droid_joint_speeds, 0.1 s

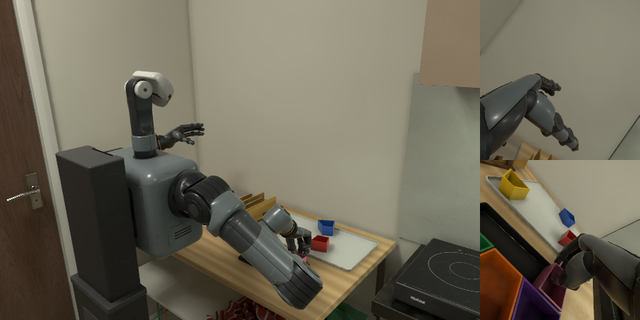R joints 9 57 -45 127 5 -71 59, 491 -209 41, 7 -15 -99, 100 7 6, 17, tips 16 30 124, 25 63 125, 6 63 124, -13 40 66. L joints -1 22 35 132 81 -54 42, 521 341 388, 49 -87 -8, -84 -44 -32, 96, tips 17 13 122, 29 -106 123, 6 -107 125, -18 -107 121. Torso joints 659. Base. Camera -517 -899 795, 69 66 -31, 68 -73 -3

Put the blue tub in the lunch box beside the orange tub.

[0.04, 0.05, 0.08, 0.13, 0.13, -0.13, -0.04, 0.83, 0.000, 0.000, 0.000, 0.000, 0.000, 0.000, 0.000, 0.000, 0.000, 0.000, 0.000, 0.000, 0.00, 0.00, 0.00, 0.00, 0.00, 0.00, 0.00, 0.00, 0.000, 0.000, 0.000, 0.000, 0.000, 0.000, 0.000, 0.000, 0.000, 0.000, 0.000, 0.000, 0.000, 0.000, 0.000, 0.00]
